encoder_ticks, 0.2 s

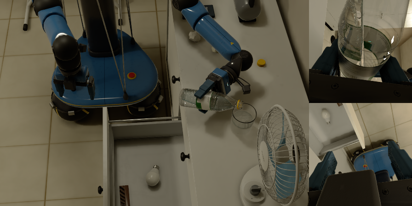R joints -17 57 58 0 -115 28, 680 -27 944, 0 0 -100, -19 -98 0, 94. L joints 34 44 42 -95 80 -18, 725 385 913, 68 -72 -9, -12 -24 96, 66. Torso joints 567. Camera 1577 178 2143, -57 3 -82, 7 100 -1
1850,2700,2707,2049,738,2372,94,2434,2549,2521,972,2959,1838,66,567

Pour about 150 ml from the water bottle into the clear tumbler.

1850,2698,2710,2049,737,2372,94,2434,2541,2546,930,2943,1775,57,568
